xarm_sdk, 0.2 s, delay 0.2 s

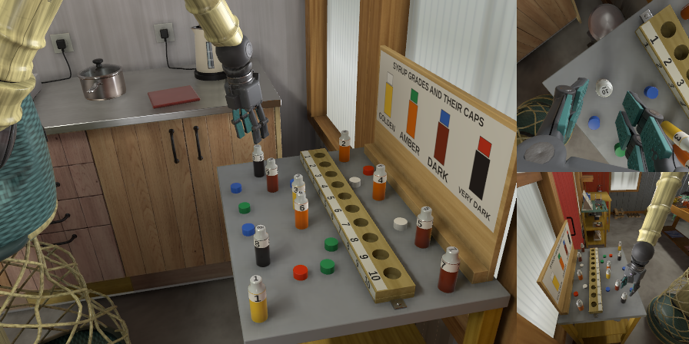R 679 -206 1001, 16 4 -99, 25 -97 0, 50. Base. Camera 126 -1179 1497, 44 76 -49, 84 -53 -7
arm.set_servo_cartesian([679.2, -205.9, 1001.1, 179.9, -9.4, 14.4])
arm.set_gripper_position(379)
base.move(0.0, 0.0, 0.0)

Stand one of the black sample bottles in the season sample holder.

arm.set_servo_cartesian([689.8, -203.5, 991.3, 180.5, 0.2, 14.8])
base.move(-0.1, 0.0, 0.0)
